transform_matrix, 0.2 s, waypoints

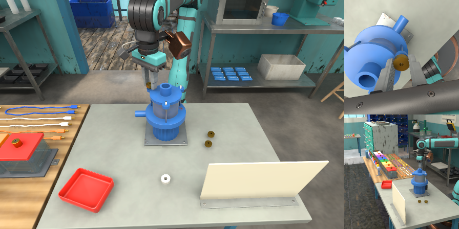R 356 -106 220, 0 0 -100, -66 -75 0, 26. Camera 927 -59 582, -75 4 -66, 4 100 2
matrix: 0.750 -0.661 -0.001 0.356 -0.661 -0.750 -0.003 -0.106 0.001 0.003 -1.000 0.220; gripper: 0.026

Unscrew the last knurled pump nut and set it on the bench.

matrix: 0.339 -0.941 -0.003 0.356 -0.941 -0.339 -0.002 -0.107 0.001 0.004 -1.000 0.220; gripper: 0.041
